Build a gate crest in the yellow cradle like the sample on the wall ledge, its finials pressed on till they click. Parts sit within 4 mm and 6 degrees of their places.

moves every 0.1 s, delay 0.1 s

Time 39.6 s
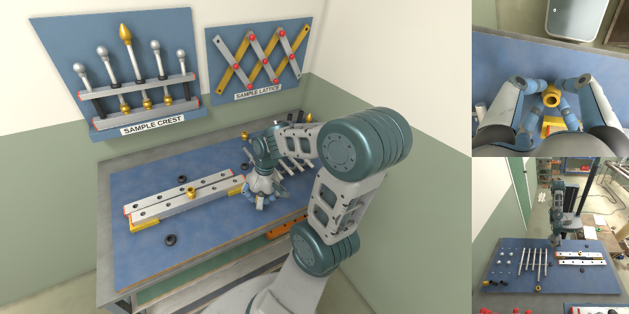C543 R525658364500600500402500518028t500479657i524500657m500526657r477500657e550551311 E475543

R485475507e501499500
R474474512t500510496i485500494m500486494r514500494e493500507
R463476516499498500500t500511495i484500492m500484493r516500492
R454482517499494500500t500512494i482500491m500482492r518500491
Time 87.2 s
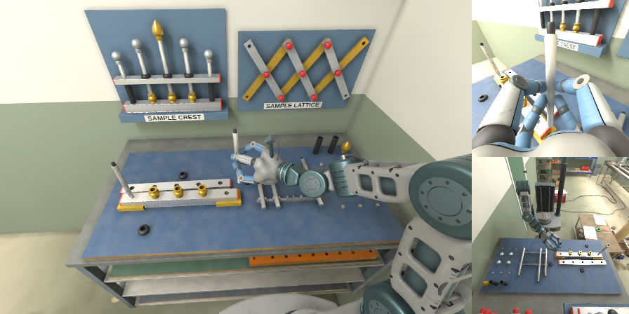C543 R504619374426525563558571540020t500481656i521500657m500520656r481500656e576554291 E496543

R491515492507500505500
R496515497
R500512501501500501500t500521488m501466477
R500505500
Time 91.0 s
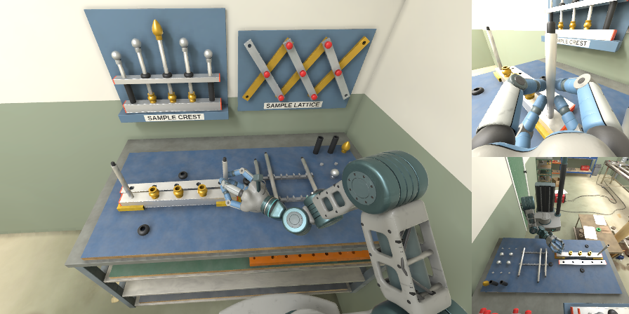C543 R495639367425512565553569548026t500478657i524500657m500523657r478500657e567571310 E496543

R500498499t500486500i513500500m500513500r486500501
R505498496t500491500i508500500m500508500r490500501
R510498492i503500500r496500500
R514498488i499500500m500499500
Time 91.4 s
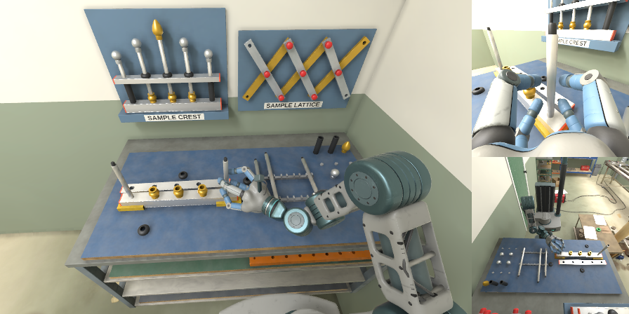C543 R497638366425513565553569548050t500465657i535500657m500534657r466500657e567571310 E496543

R516497487r501500500
R518497493499500500500
R520498500498501500500
R526499508497502499500
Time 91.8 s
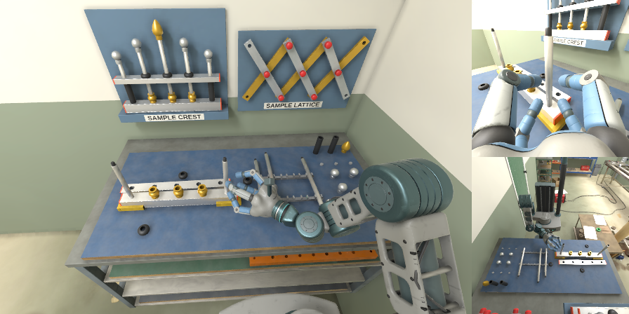C543 R505637363426514565554570547049t500466657i533500657m500533657r466500657e574570305 E496543

R533500514496503498500
R540500520495505498500e522491490
R544500524494506498500e521489486
R546499527493507497500
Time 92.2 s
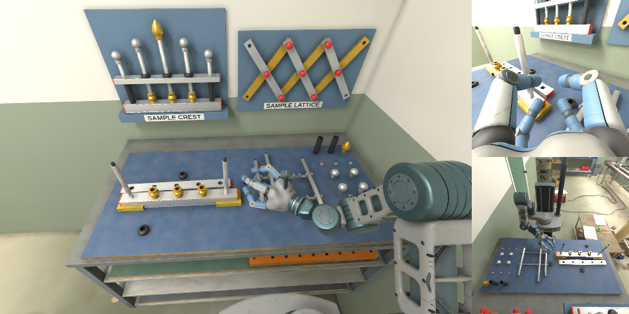C543 R518638369430519568558571540049t500466657i533500657m500533657r467500657e580568302 E496543

R546499529492509496500
R544500531492510496500
R543500531493511495500
R543500531494513495500
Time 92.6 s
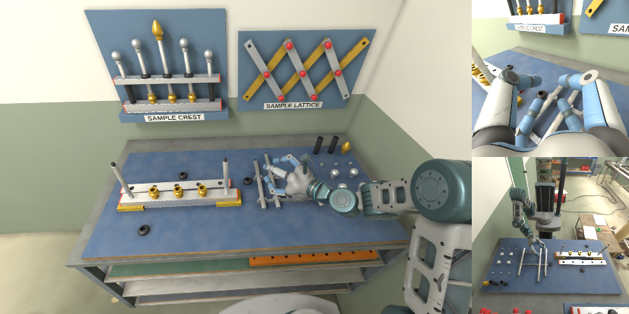C543 R540638383441532575567571522049t500466657i533500657m500533657r467500657e588562298 E496543

R543500532494514495500
R542501532495514496500
R542501532495514496500
R542502532496515496500
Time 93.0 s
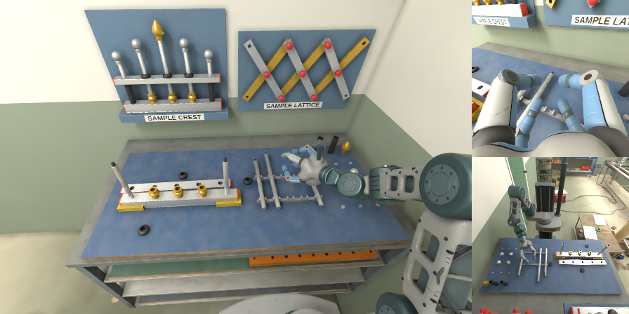C543 R557639395457540581572569505049t500466657i533500657m500533657r467500657e589560297 E496543

R542503531497515496500e499501506
R543504530498515497500
R544504529498514497500
R543504528499513497500
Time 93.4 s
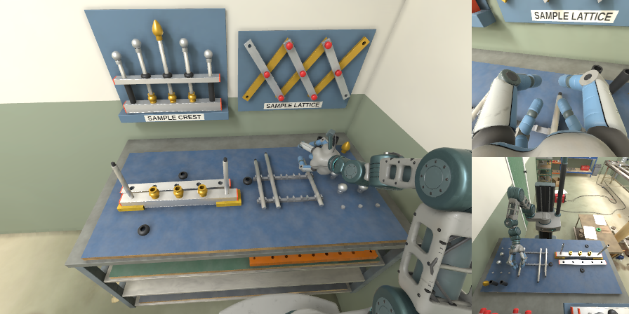C543 R576640408476545586574565486049t500466657i533500657m500533657r467500657e589561301 E496543

R540505526499512497500
R535505521500509498500
R529505517500507499500
R520505513
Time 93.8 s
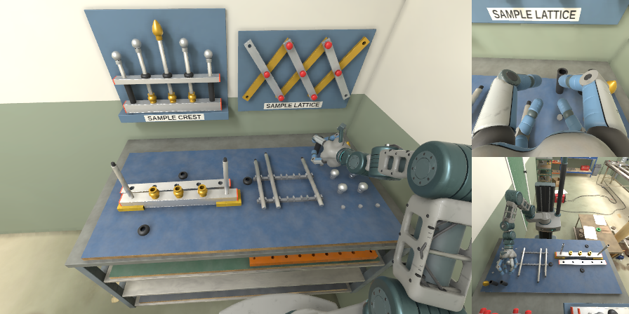C543 R594642419491547588573563473049t500466657i533500657m500533657r467500657e592564309 E496543

R511504509500502499500
R505502505
hold
hold
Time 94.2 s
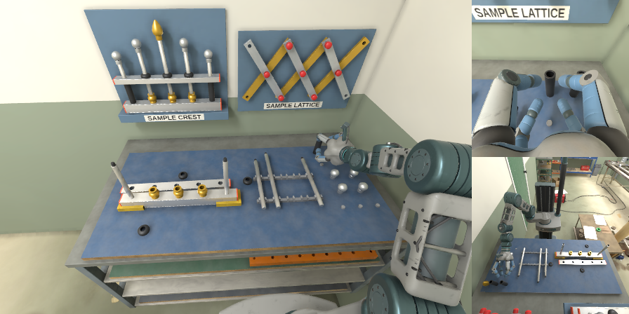C543 R597643422493547588573562472049t500466657i533500657m500533657r467500657e593565311 E496543

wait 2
R499503505
R498506512500501500500
R497510520
R497512523
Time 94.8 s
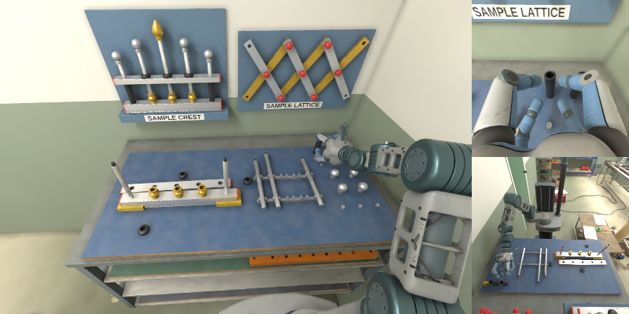C543 R597644424494547588573562472049t500466657i533500657m500533657r467500657e592567314 E496543

R498511520
R499508514e500511511
R499503507
hold
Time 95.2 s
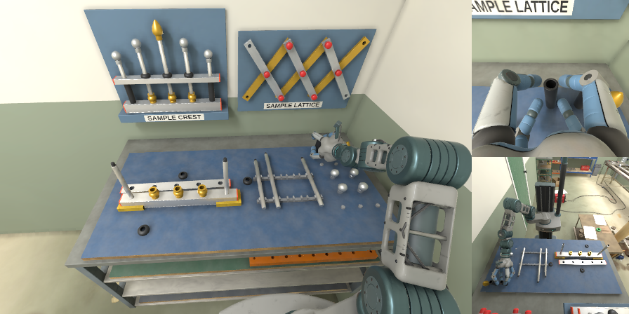C543 R596649432494547588573562472049t500466657i533500657m500533657r467500657e592572321 E496543

hold
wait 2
Rt500504500i495500500m500496500r504500500
hold
Rr504500500
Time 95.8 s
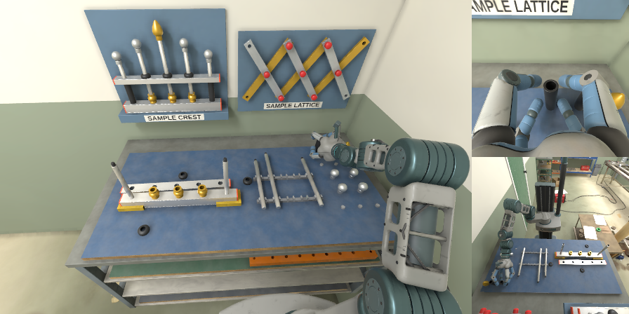C543 R596649433494547588573562472045t500467657i532500657m500532657r468500657e592572321 E496543

Rt500504500i495500500m500496500r504500500
Ri495500500m500496500r504500500
Rt500503500r504500500
Rt500504500i495500500m500496500r504500500
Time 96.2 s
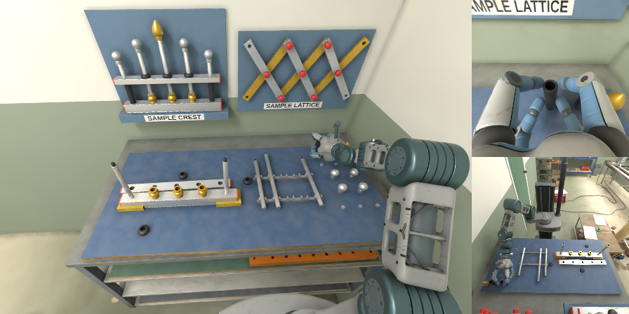C543 R596649433494547588573562472038t500472657i527500657m500528657r472500657e592572321 E496543

Ri501500500m500496500r499500500
Rt500501500i497500499m500498499r503500499
Rt500503498i491500496m500493497r508500496
Rt500506497i485500494m500488495r514500495
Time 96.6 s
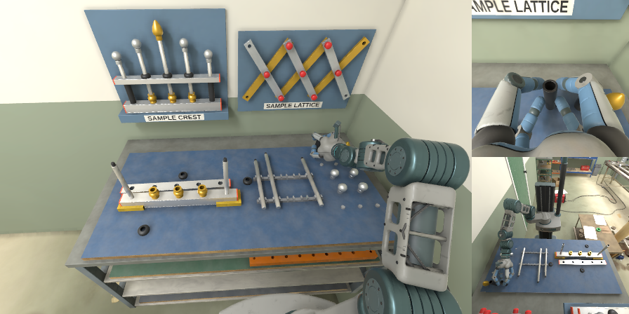C543 R596649433494547588573562472034t500473657i526500658m500526658r473500658e592572321 E496543

Rt500507496i486500493m500487494r514500494
Ri487500494
R500494500t500506498
R499488500m500489495
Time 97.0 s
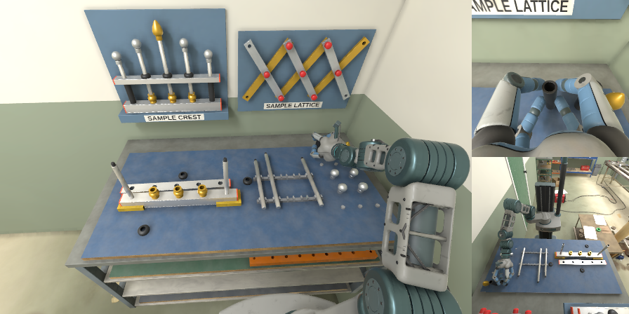C543 R596649433494547588573562471031t500475656i523500657m500524656r475500657e592572321 E496543

R494483500500499500500
R487484498
R477482496499497500500
R468481493498496500500
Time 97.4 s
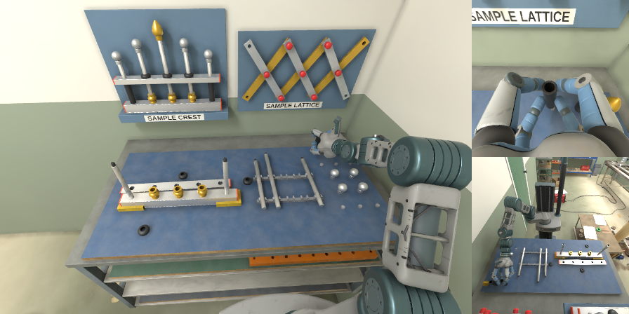C543 R593643432493547588573562472031t500475656i523500656m500524656r475500657e590569319 E496543

R460480491498495499500
R454480489498493499500
R450480488497492499500
R450481488497492498500
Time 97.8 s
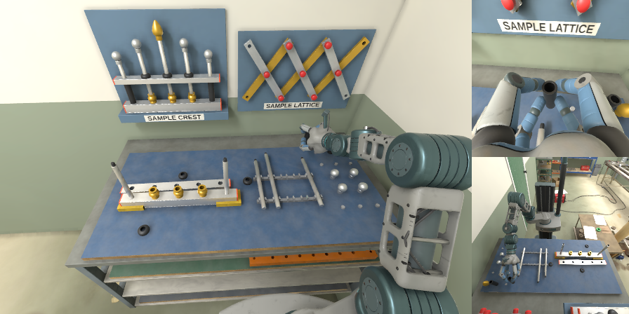C543 R577635429487550586576561476031t500475656i523500656m500524656r475500657e584562313 E496543

R449483487497491498500
R450484486497491499500
R450483486497490499500e489494489
R450484486497490499500e490496490
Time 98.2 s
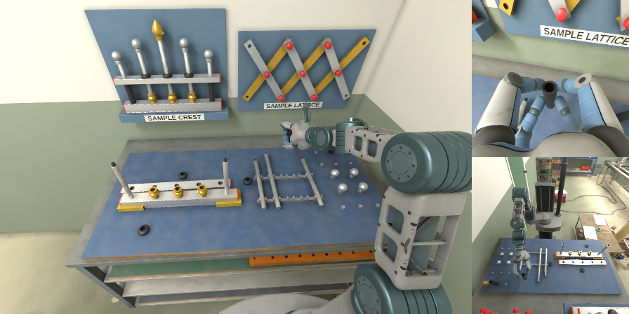C543 R555628423478554582580558483031t500475656i523500656m500524656r475500657e577557308 E496543

R450484485497490499500e491497491
R449484485497489499500i489500495m499489495e491497494
R450485484497488499500e491495496
R450486484497488499500e490496498
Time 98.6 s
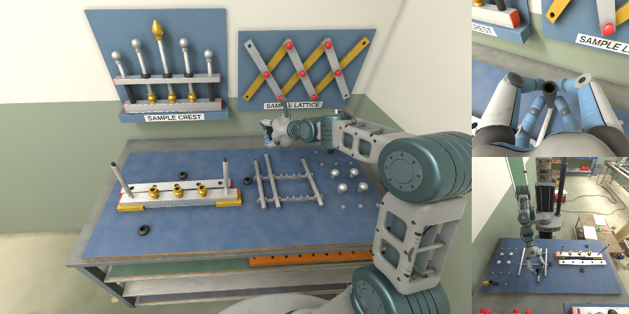C543 R534621417467557575582556493031t500475656i523500656m500524656r475500657e573556304 E496543

R450486483498489499500i493500497m499489495r513500494
R450485482498489499500i496500499m499493497
R450486482498488500500m499493497
R450487483498488500500t500500499i498500499m499495498r508500496
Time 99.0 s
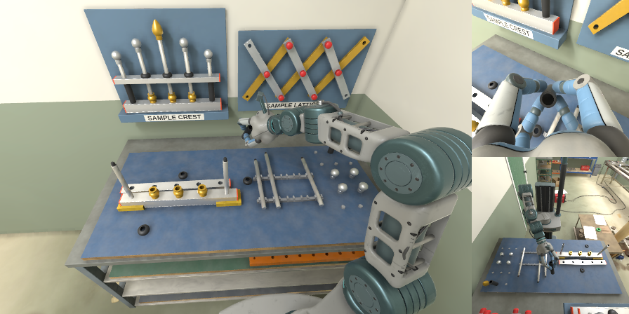C543 R512615409456561567584555505023t500479655i518500654m500520655r478500656e569554303 E496543

R450487482499489500500t500499500i499500500m499497499r506500498
R450487481499489500500m499497499
R450487480499489500500m499497499
R451488481499490500500i496500498r505500498
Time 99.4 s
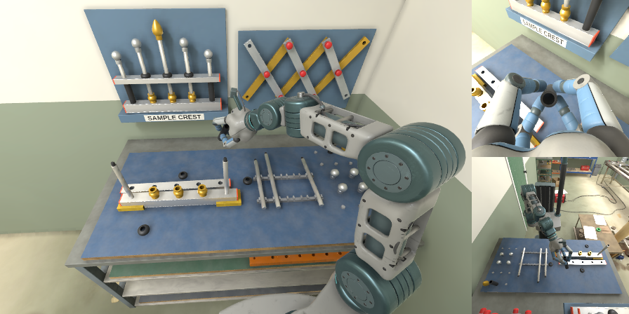C543 R491609401446562557582555518024t500478655i519500655m500521655r478500656e563553305 E496543

R450487480500490500500
R450487480500490500500
R451488479500491501500
R451489479500492501500
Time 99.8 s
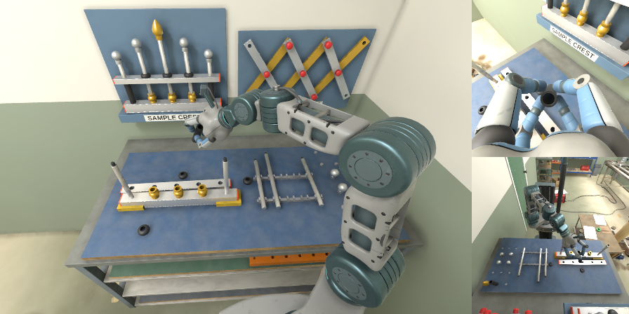C543 R469604392439563548579555529024t500478655i519500655m500521655r478500656e556553308 E496543

R450489479500492501500
R450488479500492501500
R451488479500493501500
R451489478500495501500e473505507
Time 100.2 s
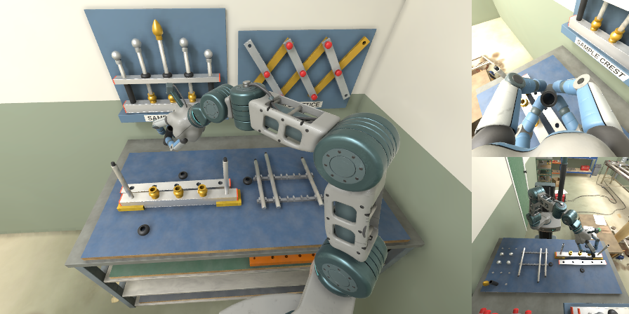C543 R446598382432562539573556539024t500478655i519500655m500521655r478500656e544554312 E496543

R451490478500496500500e471506506
R451489478e468506504
R452489479501499501500e467505502
R454490479e467505500
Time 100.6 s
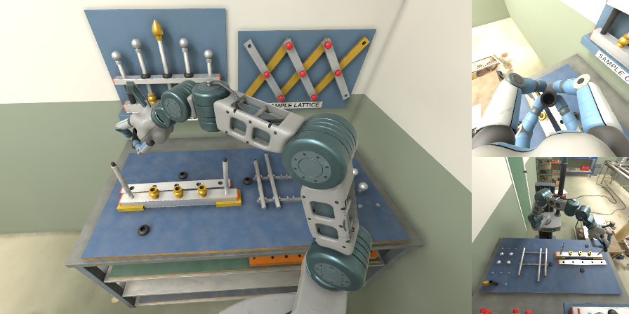C543 R427595374430562536572556542024t500478655i519500655m500521655r478500656e534556314 E496543

R461492482i496500498m500496498r506500497e469506500
R469495486
R480498491
R489501495
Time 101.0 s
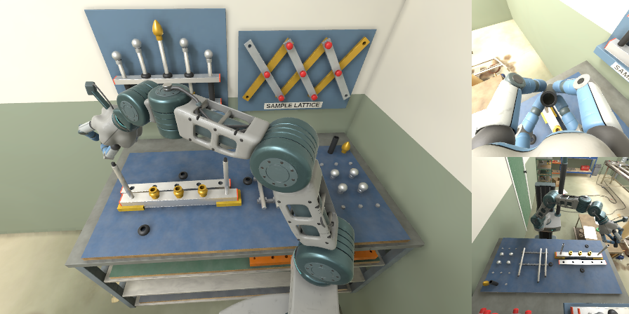C543 R409591366430562536571556543024t500478655i519500655m500520655r478500656e520559314 E496543

R495502498
hold
R500500500500500500500
hold
